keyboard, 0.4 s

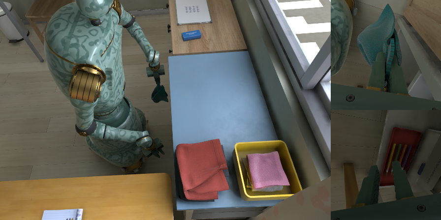R -106 1249 511, 38 93 -5, 83 -31 47, 21. L -119 1142 978, 7 99 -9, 99 -6 10, 5. Base. Camera 1695, -5 83 55, 100 6 0

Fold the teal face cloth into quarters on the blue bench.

L> x2 B -13 -2 1.1
